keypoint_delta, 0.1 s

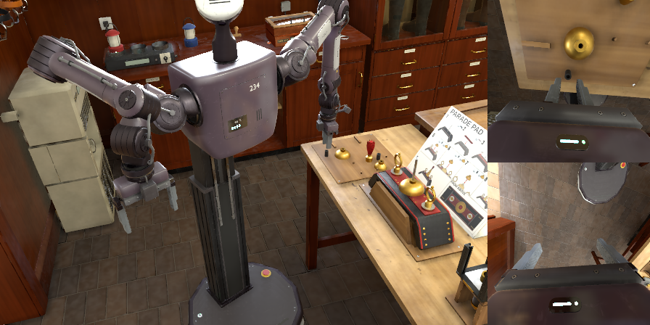R -266 653 753, 0 100 0, 81 0 59, 110. L 285 995 1552, 0 100 0, 22 0 -97, 30. Base. Camera 1061, -4 57 82, 100 7 0

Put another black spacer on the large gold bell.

R500500500 L500516501501500501501500501 B500500500
